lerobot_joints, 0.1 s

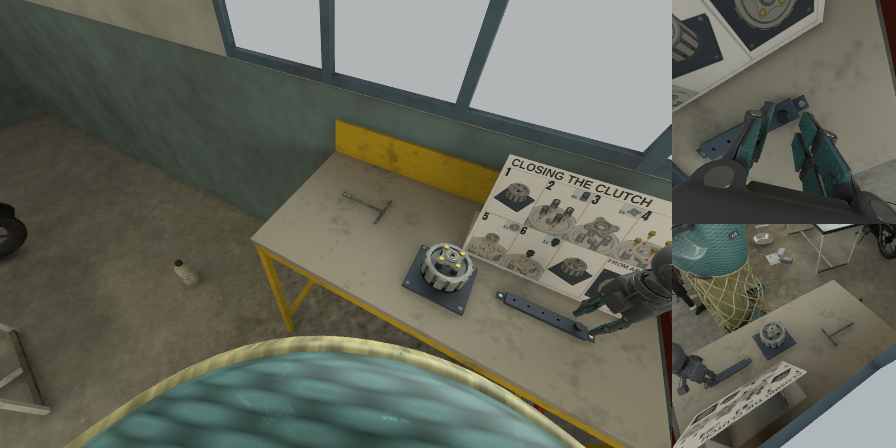R joints 118 99 48 125 -102 -81 -84, 469 -544 75, 0 -1 -100, -92 -40 0, 35. Torso joints 736. Base. Camera 126 11 729, 63 10 -77, 15 -99 0
{"j1.pos": 118.5, "j2.pos": 98.6, "j3.pos": 48.0, "j4.pos": 125.3, "j5.pos": -101.9, "j6.pos": -81.4, "j7.pos": -84.2, "grip.pos": 31, "t1.pos": 735.8, "forward.pos": 0.0, "left.pos": 0.0, "turn_left.pos": 0.0}

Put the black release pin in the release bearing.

{"j1.pos": 118.2, "j2.pos": 98.3, "j3.pos": 47.5, "j4.pos": 125.1, "j5.pos": -102.2, "j6.pos": -80.6, "j7.pos": -84.0, "grip.pos": 31, "t1.pos": 735.7, "forward.pos": 0.0, "left.pos": 0.0, "turn_left.pos": 0.0}
